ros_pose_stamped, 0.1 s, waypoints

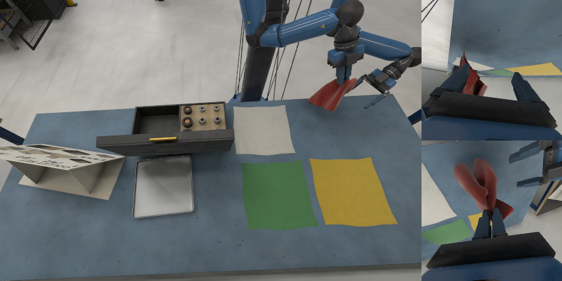R 399 159 229, 37 29 -88, -6 96 29, 10. L 392 304 99, 33 -72 -62, 91 41 1, 94. Base. Camera 896 -363 788, -46 0 -89, 8 100 -4
right_pose: {position: {x: 0.3986, y: 0.1593, z: 0.2291}, orientation: {x: -0.002, y: 0.971, z: 0.147, w: 0.190}}
right_gripper: {position: 0.0097}
left_pose: {position: {x: 0.3924, y: 0.3044, z: 0.0987}, orientation: {x: 0.488, y: 0.755, z: -0.236, w: 0.370}}
left_gripper: {position: 0.0940}
base: {forward: 0.0000, left: 0.0000, turn_left: 0.000}

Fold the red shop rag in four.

right_pose: {position: {x: 0.4368, y: 0.1600, z: 0.2116}, orientation: {x: -0.002, y: 0.971, z: 0.148, w: 0.188}}
right_gripper: {position: 0.0063}
left_pose: {position: {x: 0.3942, y: 0.3054, z: 0.0981}, orientation: {x: 0.491, y: 0.756, z: -0.230, w: 0.366}}
base: {forward: -0.0001, left: -0.0002, turn_left: 0.000}
